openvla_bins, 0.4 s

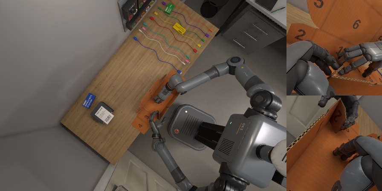R 142 3 1237, -10 4 99, -62 78 -9, 96, tips 16 -14 121, 29 105 124, 6 108 123, -18 109 120. L 121 144 1196, 55 -73 41, 81 59 -4, 53, tips 17 -8 124, 26 -78 125, 6 -78 125, -15 -78 121. Base. Camera 2068, 0 -8 -100

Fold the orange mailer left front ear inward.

128 128 128 128 128 128 255 128 128 128 128 128 128 128 128 128 128 128 128 129 127 128 128 128 128 105 129 126 128 127 135 128 128 134 128 129 135 128 128 128 128
